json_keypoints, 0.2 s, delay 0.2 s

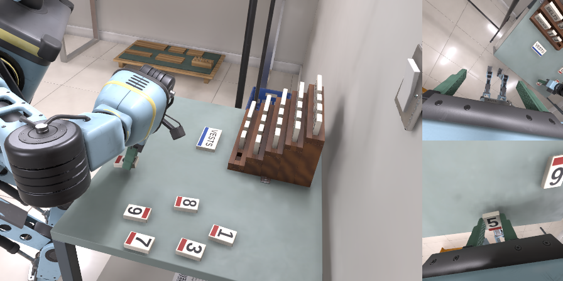R 354 -260 43, -27 7 -96, -32 -95 2, 33. L 474 154 384, 0 0 -100, 0 -100 0, 110. Base. Camera 356 -959 594, 22 79 -58, 97 -21 8
{"right": {"points": [386.2, -267.9, 158.3, 362.2, -234.5, 42.6, 345.6, -284.6, 43.6]}, "left": {"points": [474.2, 153.6, 504.2, 474.3, 88.6, 384.3, 474.1, 218.6, 384.2]}, "base": [0.0, 0.0, 0.000]}

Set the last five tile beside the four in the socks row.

{"right": {"points": [430.5, -230.5, 193.7, 465.2, -241.3, 78.8, 457.6, -259.7, 80.0]}, "left": {"points": [474.4, 154.2, 504.0, 474.5, 89.1, 384.1, 474.3, 219.1, 384.0]}, "base": [0.0, -0.1, 0.000]}
